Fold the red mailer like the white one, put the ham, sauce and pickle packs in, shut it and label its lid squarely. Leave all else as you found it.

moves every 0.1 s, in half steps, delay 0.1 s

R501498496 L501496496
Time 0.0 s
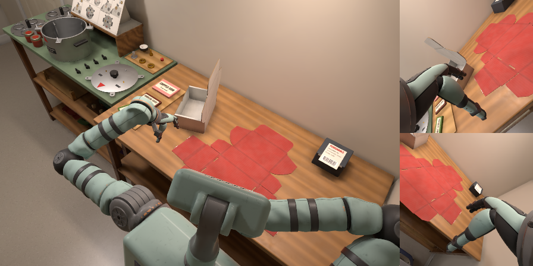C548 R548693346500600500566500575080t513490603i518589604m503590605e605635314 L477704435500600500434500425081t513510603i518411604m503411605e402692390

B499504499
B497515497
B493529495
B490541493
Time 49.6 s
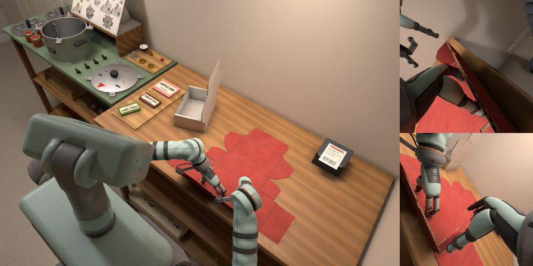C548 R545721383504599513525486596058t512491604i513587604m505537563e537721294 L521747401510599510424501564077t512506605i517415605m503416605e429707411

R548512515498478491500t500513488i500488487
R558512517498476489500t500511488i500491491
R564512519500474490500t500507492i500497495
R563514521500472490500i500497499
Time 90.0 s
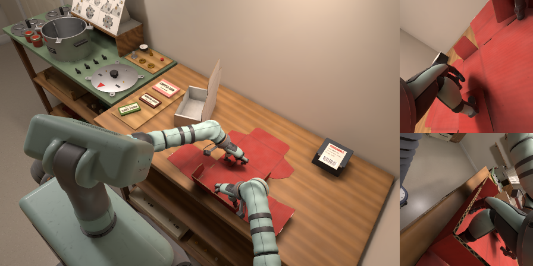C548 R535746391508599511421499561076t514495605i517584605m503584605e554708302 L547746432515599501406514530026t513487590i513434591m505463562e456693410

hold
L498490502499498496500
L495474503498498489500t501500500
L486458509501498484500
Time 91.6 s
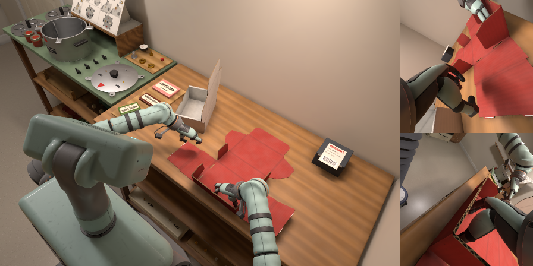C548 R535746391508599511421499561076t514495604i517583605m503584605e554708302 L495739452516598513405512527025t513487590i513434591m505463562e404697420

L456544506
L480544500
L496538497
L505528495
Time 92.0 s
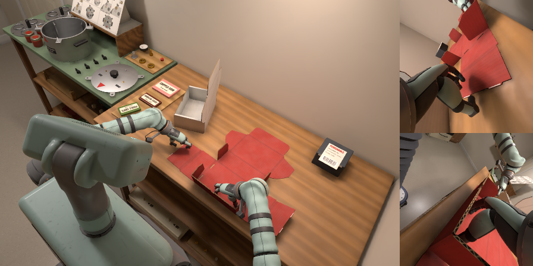C548 R535746391508599511421499561076t514495604i517583605m503584605e554708302 L489749452514598514404510528025t513487590i513434591m505463562e401700417

L507514493
L510504492
L514504489
L512502490497500495500
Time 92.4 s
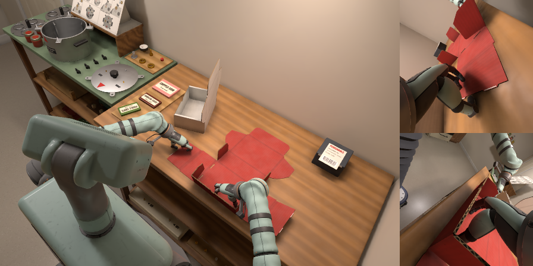C548 R535746391508599512421499561076t513495604i517583605m503584605e554708302 L490750451514598514404510528025t512487590i513434591m505463562e401701417

L505496495495500485500t502501500
L502488498492500476500
L502482498491500472500t503500500
L503474496492500470500t504499500
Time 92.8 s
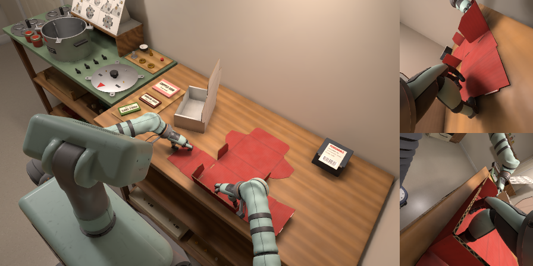C548 R535746391507599511421499561076t514494604i518583605m503584605e554708302 L492748450529595509407526527027t512488591i513434591m505463562e399704413

L505466493490500467500
L508460489490500467500
L515456487490500469500t504497499
L520456481492500470500t504496499
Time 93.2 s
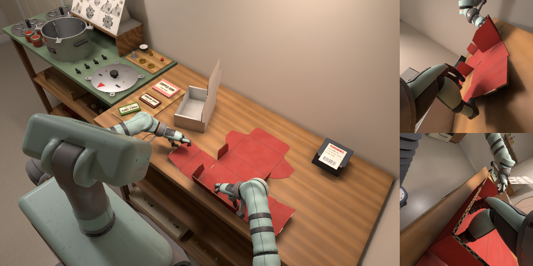C548 R535746391507599512421499561077t514494604i517582605m503584605e554708302 L492741449548588504415546525028t512490591i513434591m505463562e397707410

L523460478493500474500
L529468475494500480500t505495499
L532478474t506496499
L531478476
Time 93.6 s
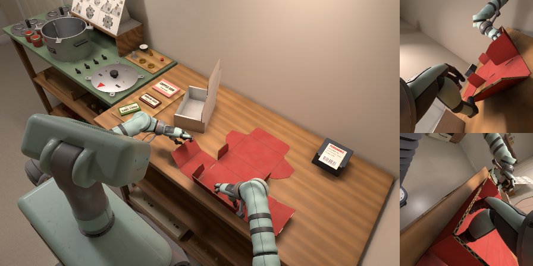C548 R534746391507599512421498561077t513494604i517582605m503584605e554708302 L496732446561579501423559523025t512486590i513434591m505463562e397710407

L527474479t506499500
L517476485t505500500
Lt501501501
L502494500t497502501
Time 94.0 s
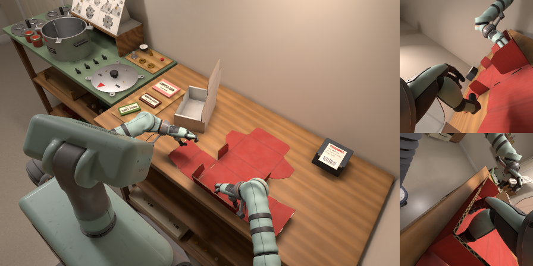C548 R535746391508599511421499561076t514495604i517583605m503584605e554708302 L501727442562579500423560523023t518485590i513434591m505463562e398709408

Lt496502501
hold
Lt498501500
hold
L497504504501500506500
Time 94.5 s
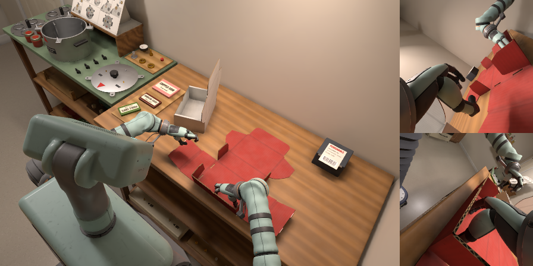C548 R535746391508599511421499561076t514495604i517583605m503584605e554708302 L501727442562579500423560523025t514487591i513434591m505463562e398709408

L492510509504500513500
L489516514504500519500
L487520516506500524500
L482524517509500526500
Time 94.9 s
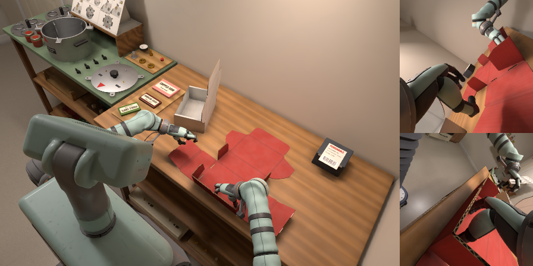C548 R535746391508599511421499561076t514495604i517583605m503584605e554708302 L499729444555584502418553524025t513487590i513434591m505463562e397706410

L480528519510500531500
L480528520508500532500
L482528521508500530500
L482528519509500528500
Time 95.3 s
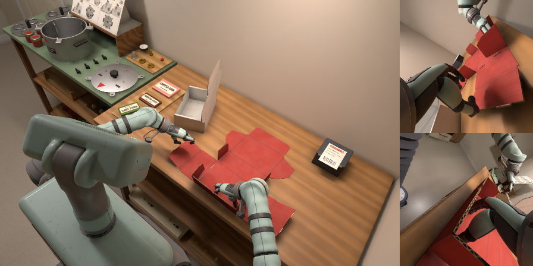C548 R535746391508599511421499561076t514495604i517583605m503584605e554708302 L493737449532594508408529527025t513487590i513434591m505463562e397699417

L484528517509500526500
L489532512506500520500
L493536507504500513500
L500534502
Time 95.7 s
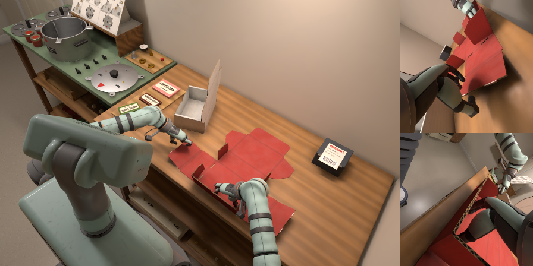C548 R535746391508599511421499561076t514495604i517583605m503584605e554708302 L489745452516598513405512528025t513487590i513434591m505463562e400698418

L502532498
L505520493
L510510492
L512506490
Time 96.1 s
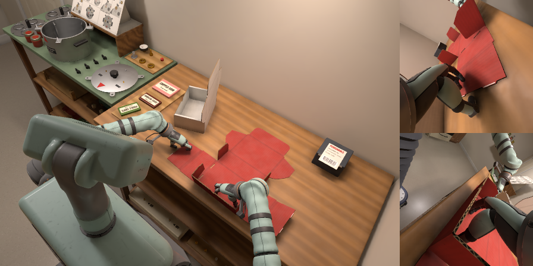C548 R535746391508599511421499561076t514495604i517583605m503584605e554708302 L490750452514598514405510528025t512487590i513434591m505463562e401700417

L512504490
L509498494496500489500t502500500
L505492497494500478500
L502486498491500474500
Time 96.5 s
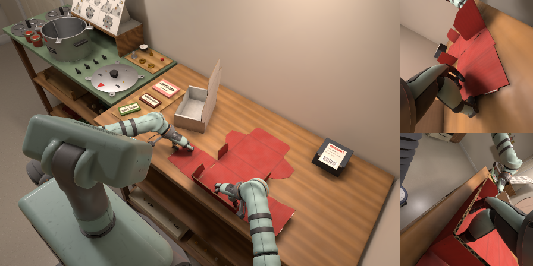C548 R535746391508599512421499561076t513494604i517583605m503584605e554708302 L492750450517598513405513528025t512487590i513434591m505463562e401701417

L503478496490500469500t502500500
L503468494490500467500
L505462493490500469500t502499500
L510460490492500470500
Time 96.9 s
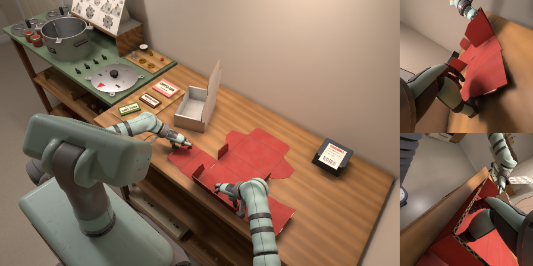C548 R535746391507599512421499561076t514494604i517583605m503584605e554708302 L492745450538592507410535527026t512488591i513434591m505463562e398705412

L513458486492498470500
L518458483491498472500t503498500
L522462480492500476500
L527470479495500485500t504498500
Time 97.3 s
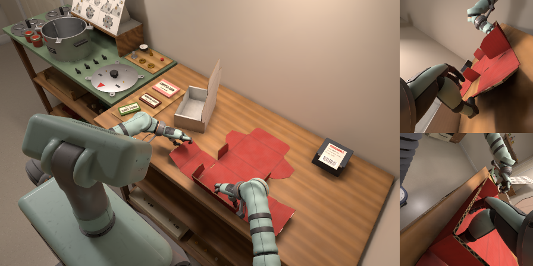C548 R535746391507599512421499561077t514494604i517583605m503584605e554708302 L495735447558581501421556523026t512488590i513434591m505463562e397709407

L527474479
L520468481500500498500
L515466487
L510478492
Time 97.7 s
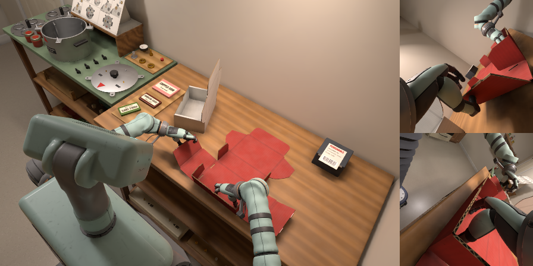C548 R535746391508599511421499561076t514494604i517583605m503584605e554708302 L500728443562579500423560522025t515487591i513434591m505463562e398709408

Lt500499500
hold
Lt499499500
Lt499499499
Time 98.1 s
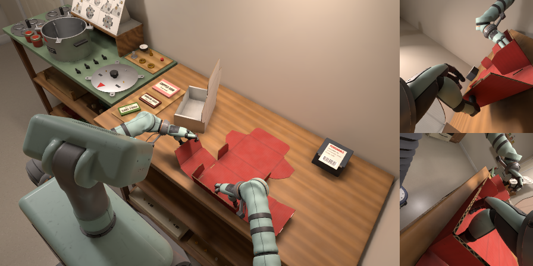C548 R535746391508599511421499561076t514494604i517583605m503584605e554708302 L501727442562578500424560522025t514487590i513434591m505463562e398708408

hold
Lt499499499
L502496498
hold
L502498500
Lt500501500
hold
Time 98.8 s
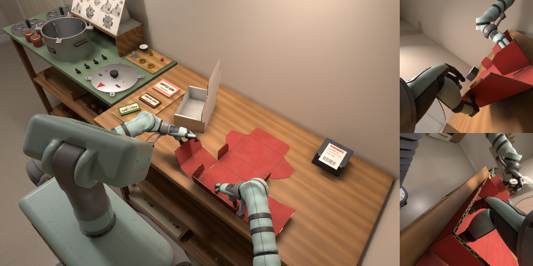C548 R535746391508599511421499561076t514494604i517583605m503584605e554708302 L501727442562578500424560522025t514486590i513434591m505463562e398708408

L507488495
L517472485
L524466480t500499500
L524470480t501499500
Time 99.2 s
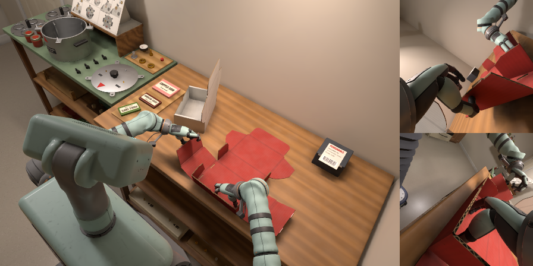C548 R535746391507599511421499561076t514494604i517583605m503584605e554708302 L503723440562578500424560522026t513488590i513434591m505463562e398708409

L520476483t502499500
L517482487
L505488495t502500500
L488494508
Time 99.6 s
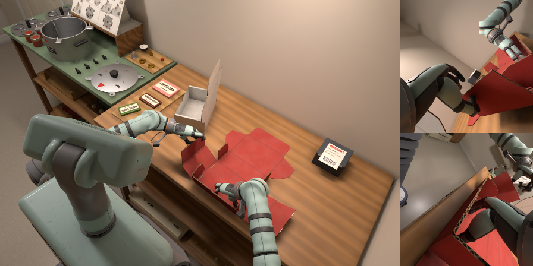C548 R535746391507599511421499561076t514494604i517583605m503584605e554708302 L507718437562579500423560523026t515487590i513434591m505463562e399706411

L475496522
L468496530
L467492532
L470490529t500499500
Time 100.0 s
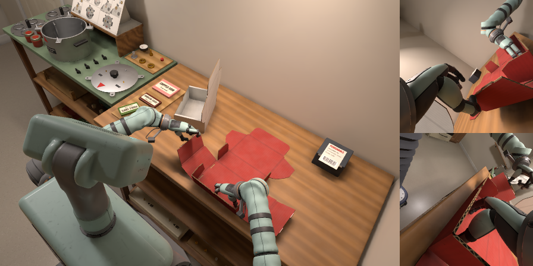C548 R535746391508599511421499561076t514494604i517583605m503584605e554708302 L501718442562578500424560522026t516487590i513434591m505463562e396705411

L480492519t498500500
L492496509
Lt498500500
hold
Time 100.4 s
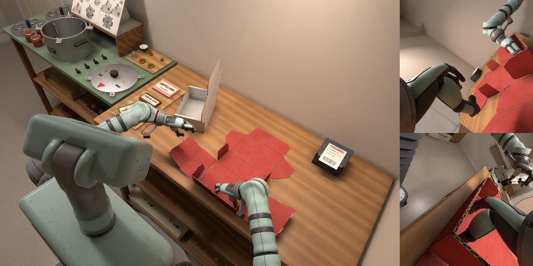C548 R535746391508599511421499561076t514494604i517583605m503584605e554708302 L497717445562578500424560522025t514487590i513434591m505463562e394704412

Lt499500500
Lt499500501i500499502
Lt500504507i500494508m499499510
Lt501511512i502486513m499491527
Lt499519512i503481510m498467540
L500498500t500518506i504487504m499450531
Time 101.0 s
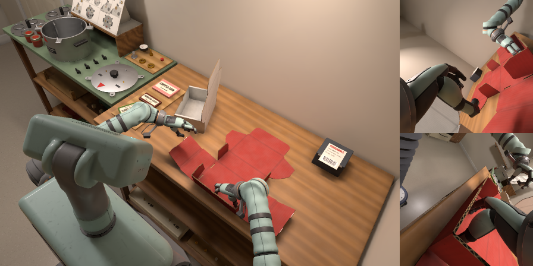C548 R535746391508599511421499561076t514494604i517583605m503584605e554708302 L498717445562578500424560522040t514494600i514423603m504460582e394704412

Li502495501m499456515
Lt500505499i502498500
Lt499503499i501498499m500491499
hold
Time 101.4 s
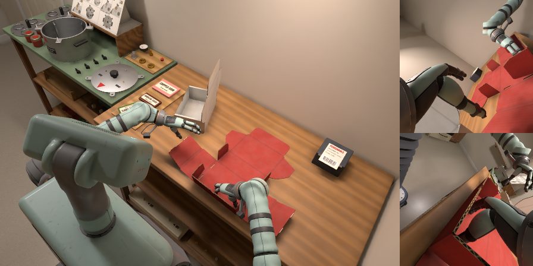C548 R535746391508599511421499561076t514494604i517583605m503584605e554708302 L497717445562578500424560522081t513509604i517413605m503412605e394704412

Li500498500
Li500500501
Li500500501
hold
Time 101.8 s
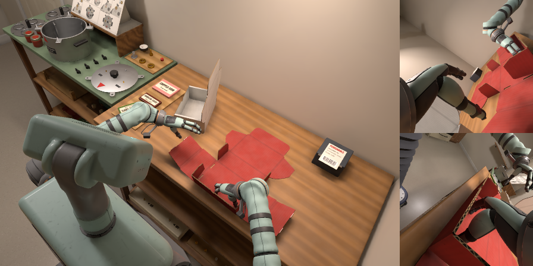C548 R535746391508599511421499561076t514494604i517583605m503584605e554708302 L497717445562578500424560522081t512510603i517412604m503411605e394704412

hold
hold
Li500499500
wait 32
R500498502t499500500 L518500501504500509500t500491501i500503501m500504500
R495484507498502498500i500502500m500501500 L540504504511502516500t500486502i500509501m500510501
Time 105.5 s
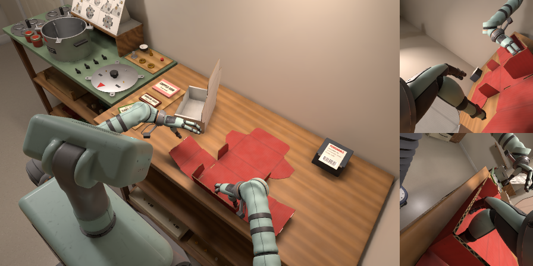C548 R535746391508599511421500561076t513495604i517584605m503584605e554708302 L499717445560580501422558523081t512508603i517412605m503411605e395703413

R477482526500504498500t499498500i500502500m500502500 L556506505516502523500t500484501i500512500m500513500
R460488539500506498500i500502500m500503500 L567508501518502532500t500486500i500510499m500512500
R453494542500506500500t500498500m500502500 L575506502521502537500t500489500i500509500m500512500
R458496539500506500500 L583508504523502537500t500488500i500512500m500512500
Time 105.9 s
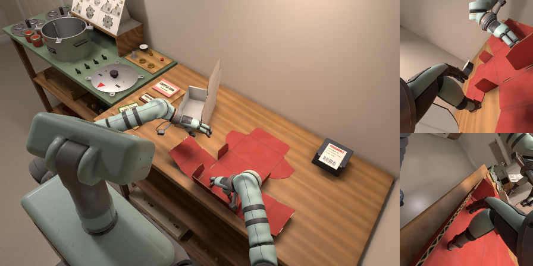C548 R529744398509599510423500564080t513493604i518586605m503586605e552708307 L511720447543590509413539530055t512492604i517425605m503425605e405697420

R473506525 L587510503525502538500t500494500i500513500m500512500
R486516511502502500500 L585514502523502537500t500496500m500505500
R493520503502502500500 L573526500519502530500t500497500m500505500
R498520498 L553536498513500519500t501493499i500504499m500502499
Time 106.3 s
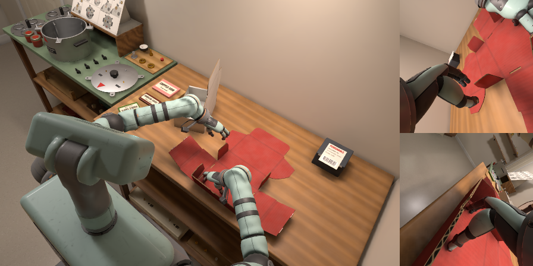C548 R523746403509599510425500566080t513492604i518586605m503586605e548708313 L529724449518595525407508536034t512484604i517438605m503436605e429687426

R501520496 L531540498506500509500t501500500i500501500m500502500
L513540498t501494499i500504500m500503500
L504538501t501485496i500510498m500506499
Rm502502502 L500534502t499501500i500499500m500501500
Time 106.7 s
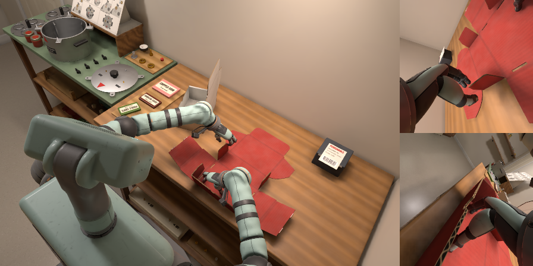C548 R523747403508599512425498566080t511491604i517586605m502585604e547709313 L535734449511595529407500536021t514476603i517444605m503441605e442687422

Rt502502501i501500500 L500518500t499506501m500498500
L500504500
Rt502502501
Ri501500500m502503502
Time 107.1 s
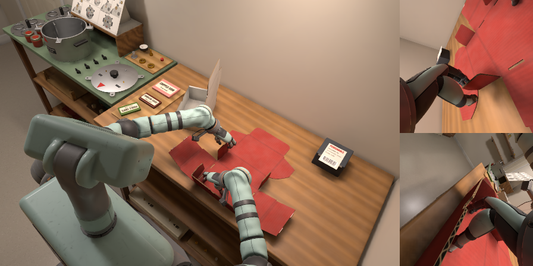C548 R523747403508599513425498566080t512491604i518586605m503586605e547709313 L535736449511595529407500536030t512482604i517440605m503439605e442688421

Rt503502501
Rt503503501m502504501
R500520498
Rm502504501 L498498502
hold
Rt501505502i500498501m501501501
Rt501509502i500495501m500498500
Rt501507502m500499500
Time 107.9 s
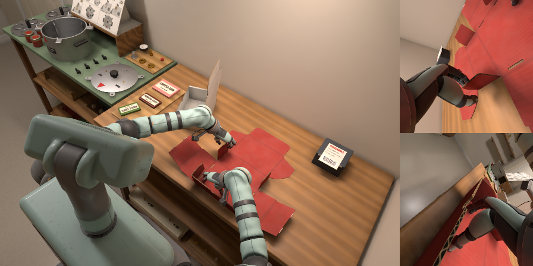C548 R523747403508599513425498566080t512491604i518586605m503586605e547709313 L535736449511595529407500536030t512482604i517440605m503439605e442689421

Rt501505502i500498501 Lt501487500i501508501m500488500
Rt501504501m501500501 Lt503476495i501517495
Rt501503501i500501500m501501501 Lt504473492i500517495
Lt505473489i499517493
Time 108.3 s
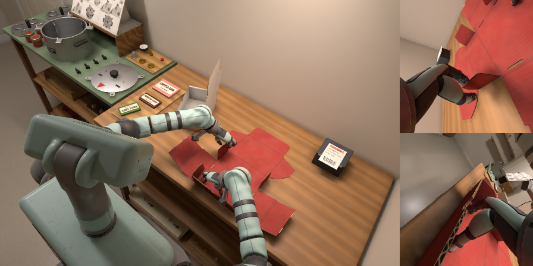C548 R523747403508599512425498566080t512491604i517584606m503585605e547709313 L535736449511595529407500536020t513472604i518447605m503431605e442689421

Rt501507502i500498501m501500501 Lt505475486i498515491
Rt501506502i500498501 Lt505473482i498516492
Rt501504501i500499500m501500501 L498500502t505473480i496516491
Lt504475481
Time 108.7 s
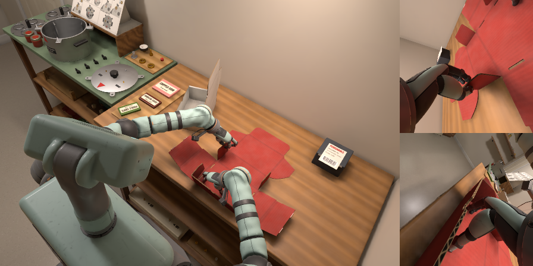C548 R523747403508599512425498566080t512491604i517585606m503585605e547709313 L535736449512595529407500536007t516459600i524451603m503427605e442689421

Rt501503501m501501501 Li493518490
Rt501503501i501501500 Lt504478483
hold
Rt501504501i501500500
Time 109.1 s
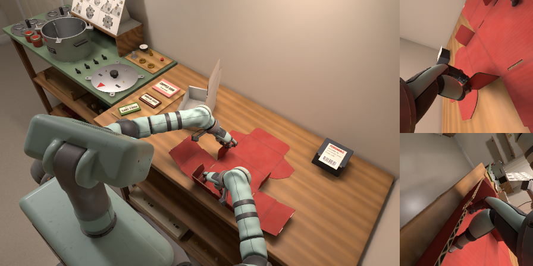C548 R523747403508599512425498566080t511491604i517584606m502585605e547709313 L535736449512595528407500536007t514457599i519449603m503427605e441689421

Rt502506502i501498501m501500501
Rt502504502i501498501 L499496504
Rt502504501i501499500m501500501 L498494502
Rt501503501 L494488499
Rm501501501 L491484494498500502500
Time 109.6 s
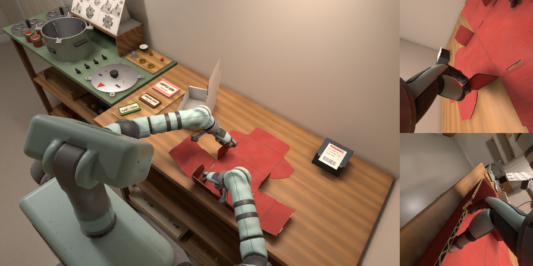C548 R523747403508599512425498566080t511491604i517586605m503585605e547709313 L534736449511595528407500537007t513458599i517449603m503427605e441689421

Ri500499500 L486480489496500501500
Rt502502501 L481478484496500501500
L476480477495500503500
Ri500500501 L473482472493500503500
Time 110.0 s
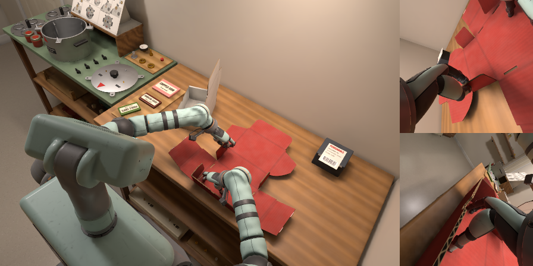C548 R523747403508599512425498566080t511491604i517586605m503585605e547709313 L532733446511596526407501537007t513457599i517448603m503427605e437689423

L471486470493500503500
L469494470493500503500
L470502468
L472510468
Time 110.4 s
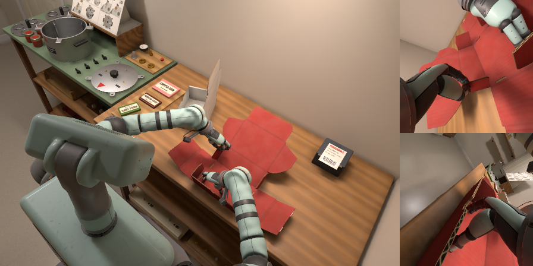C548 R523747403508599512425498566080t511491604i517586605m503586604e547709313 L525731439509597522407501536006t513456599i517447603m503427605e428690424

L473516472497500504500
L476520475
L480522480
L485524485
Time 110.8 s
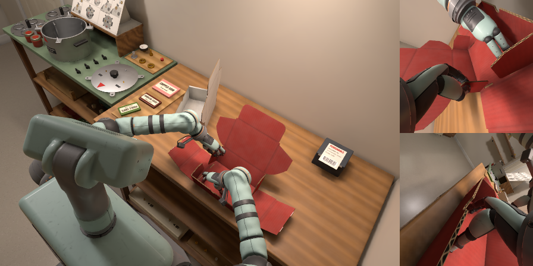C548 R523747403508599512425498566080t511491604i517587605m503586604e547709313 L520733433509597521407501536006t513455598i517447603m503427605e424692424

L490520490
L493516495
L494514499500500502500
hold
